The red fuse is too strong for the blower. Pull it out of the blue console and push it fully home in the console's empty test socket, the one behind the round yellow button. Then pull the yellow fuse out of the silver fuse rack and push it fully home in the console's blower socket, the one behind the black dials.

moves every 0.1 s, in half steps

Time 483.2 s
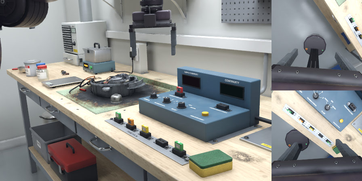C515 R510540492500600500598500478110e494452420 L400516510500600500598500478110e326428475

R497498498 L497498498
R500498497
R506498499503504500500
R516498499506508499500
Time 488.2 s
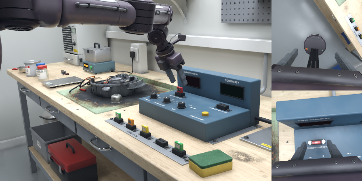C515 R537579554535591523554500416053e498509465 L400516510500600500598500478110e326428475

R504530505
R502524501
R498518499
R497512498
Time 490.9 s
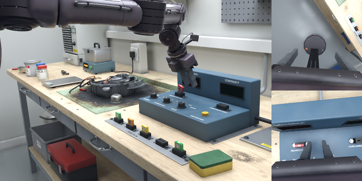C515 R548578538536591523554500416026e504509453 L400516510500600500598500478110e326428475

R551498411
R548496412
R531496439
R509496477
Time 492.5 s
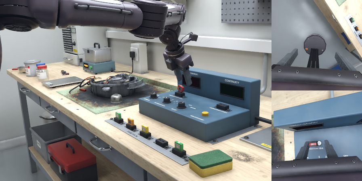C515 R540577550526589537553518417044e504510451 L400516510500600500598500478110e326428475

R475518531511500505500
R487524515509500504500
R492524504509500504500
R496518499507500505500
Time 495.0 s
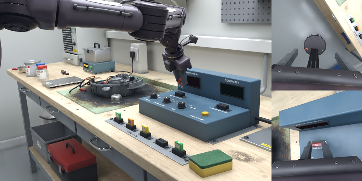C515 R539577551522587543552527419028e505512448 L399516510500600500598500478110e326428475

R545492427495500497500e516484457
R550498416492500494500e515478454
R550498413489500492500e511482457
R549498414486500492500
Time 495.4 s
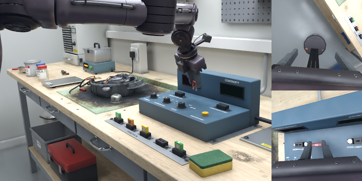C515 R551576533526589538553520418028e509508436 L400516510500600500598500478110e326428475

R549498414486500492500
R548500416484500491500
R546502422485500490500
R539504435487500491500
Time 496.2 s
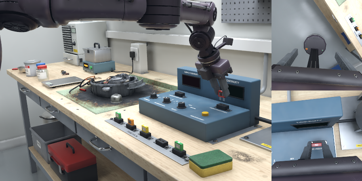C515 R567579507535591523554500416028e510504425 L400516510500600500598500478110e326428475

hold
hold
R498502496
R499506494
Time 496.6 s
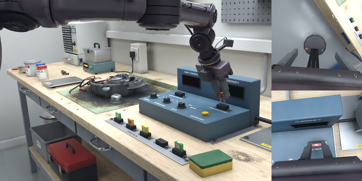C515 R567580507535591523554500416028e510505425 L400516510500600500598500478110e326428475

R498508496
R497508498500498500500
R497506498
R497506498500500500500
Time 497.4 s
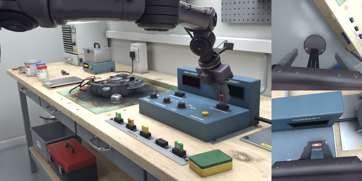C515 R567583507535590524554501416028e510505425 L399516510500600500598500478110e326428475

R497504498
R497496498
R497492498
R497488498
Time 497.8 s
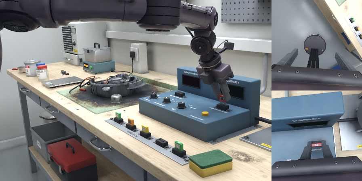C515 R568582507535591523554500416028e510505425 L400516511500600500598500478110e326428475

R496488499
hold
hold
hold
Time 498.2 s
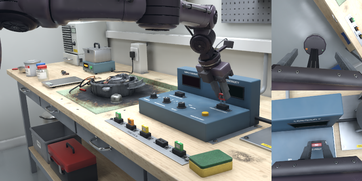C515 R567581507535591523554500416028e510505425 L399516510500600500598500478110e326428475

hold
R498498499
hold
R497500498
R497504498
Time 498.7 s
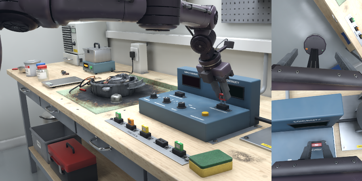C515 R568581507535591523554500416028e510505425 L400516510500600500598500478110e326428475

R497506498
R497506498
R497508498
R497508498
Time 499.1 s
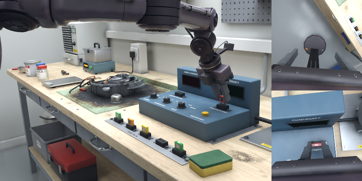C515 R568584507535591523554500416028e510505426 L400516510500600500598500478110e326428475

hold
hold
R497498498
hold
hold
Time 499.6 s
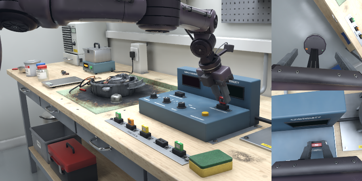C515 R568584507535591523554500416028e510506426 L400516510500600500598500478110e326428475

R497502498
R496508499
R496514499
R496520499
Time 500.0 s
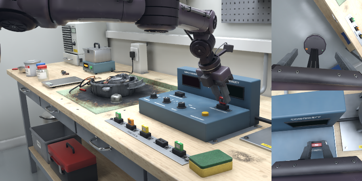C515 R568584507536590524554501416028e510506426 L399516510500600500598500478110e326428475

R496524499
R497526498
R497520498
R497518498
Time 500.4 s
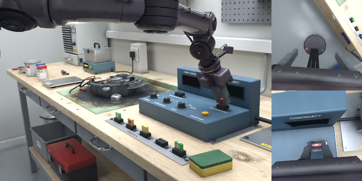C515 R568586507536590524554501416028e510506426 L399516510500600500598500478110e327428475

R497512498
R497504498
R497496498
R497492498
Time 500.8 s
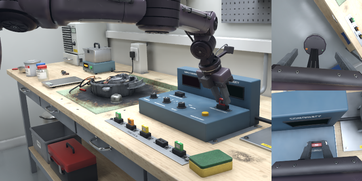C515 R568586507535591523554501416028e510506426 L400516511500600500598500478110e327428475

R497490498
hold
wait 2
R495496497500500500500
hold
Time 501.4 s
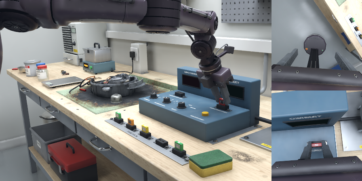C515 R568586507534591523554501416028e510506426 L400516510500600500598500478110e326428475

hold
hold
R497496498
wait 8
R497498498500500500514
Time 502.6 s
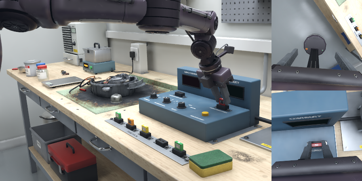C515 R568586507534591523554501416028e510506426 L400516510500600500598500478110e326428475

hold
hold
hold
hold
hold
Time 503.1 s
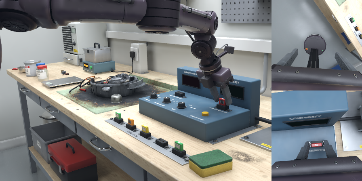C515 R568586507534591523554501416042e510506426 L400516510500600500598500478110e326428475

R497488498
R497472498501500498500
R486462495
R464462492
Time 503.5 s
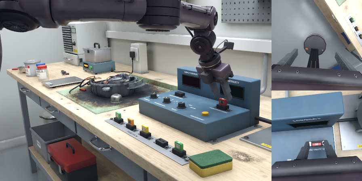C515 R567581507535591523554501416042e510505424 L400516510500600500598500478110e326428475

R440472487
R420488482
R407498478
R405502479
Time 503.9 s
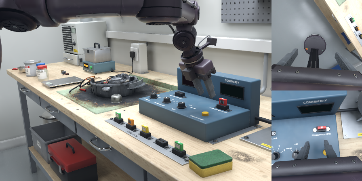C515 R551578503535591523554501416042e510501416 L400516510500600500598500478110e326428475

R405504479
R406504480500500500500
R407504478
R406504477
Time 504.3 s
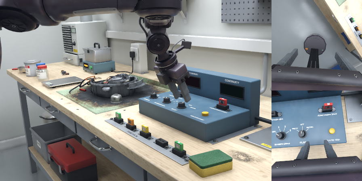C515 R530579499535591523554501416042e509498411 L400516510500600500598500478110e326428475

R405506479
R406510480
R411518481
R422530481
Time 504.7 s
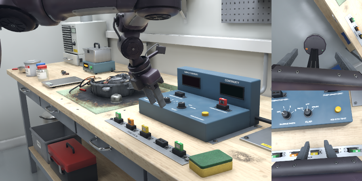C515 R510582495535591523554501416042e509498411 L399516510500600500598500478110e326428475

R439538486
R460538491
R477534494
R491522496
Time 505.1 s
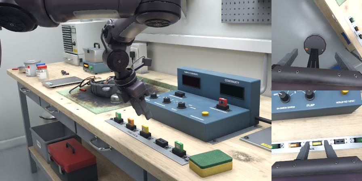C515 R501590493535591523554500416042e510502415 L400516510500600500598500478110e326428475

R496512499
R498504499
hold
hold
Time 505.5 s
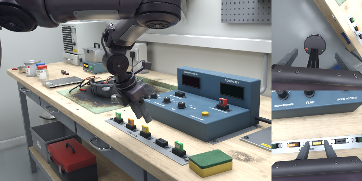C515 R500592492535591523554500416042e510502415 L400516510500600500598500478110e326428475

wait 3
R497498500
hold
hold
R498498499
hold
hold
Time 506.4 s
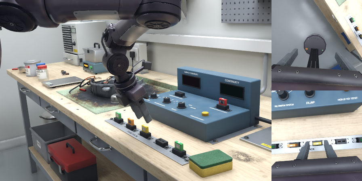C515 R501592493535591523554501416042e510502415 L400516510500600500598500478110e326428475

R500508497
R501520498
R501524498
R500524500
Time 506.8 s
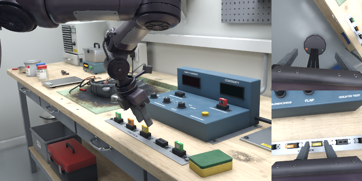C515 R501596493535591523554500416042e510503416 L400516510500600500598500478110e326428475

R500522500
R498518499
R497512498
R497506498
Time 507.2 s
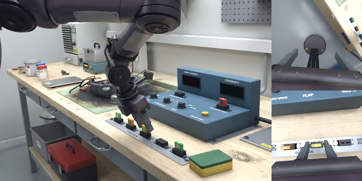C515 R501600493535591523554500416042e510505417 L400516510500600500598500478110e326428475

R498502499
hold
R497498498498500499500
hold
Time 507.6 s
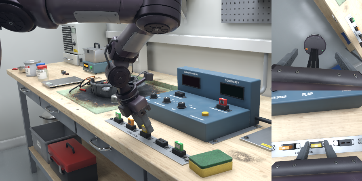C515 R501601493535591523554500416042e510505417 L400516510500600500598500478110e326428475

hold
R497498500501500498473
hold
hold
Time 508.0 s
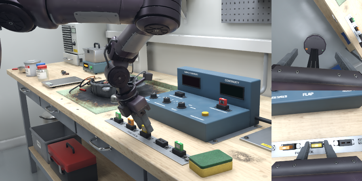C515 R501601493536590523554500416035e510505417 L400516510500600500598500478110e326428475

hold
hold
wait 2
R500492497
R500484497
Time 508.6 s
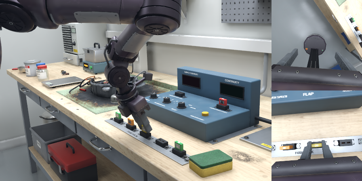C515 R501601493536591523554500416028e510505417 L400516511500600500598500478110e326428475

R500470497
R498456499
R499442502
R501440506500500500500
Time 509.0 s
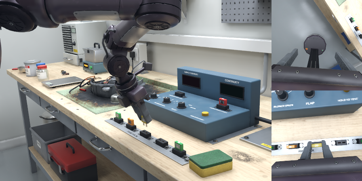C515 R502591493536590523554500416028e510503416 L399516510500600500598500478110e326428475

R516434529
R530430551
R540442571
R547462583e501520560
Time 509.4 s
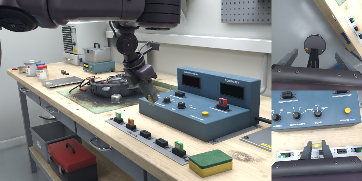C515 R509578506535591523554500416028e510504421 L400516510500600500598500478110e326428475

R551480588e498520568
R551490590e493522576
R551496590
R552496589
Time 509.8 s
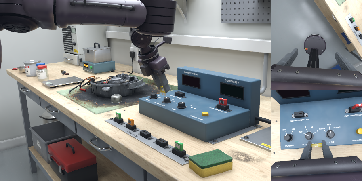C515 R521577527535591522554500416028e509509437 L400516510500600500598500478110e326428475

R554498590
R554500590
R548500581
R540500571
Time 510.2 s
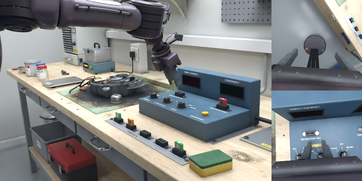C515 R533577546535591522554500416028e503511455 L400516510500600500598500478110e326428475

R530504554
R522508538
R514510522
R506510509
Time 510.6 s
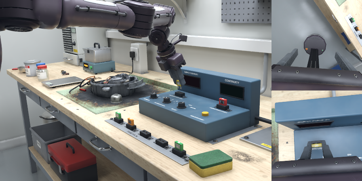C515 R537579554535591523554500416028e497511465 L400516510500600500598500478110e326428475

R502506501
hold
hold
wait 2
R496498495
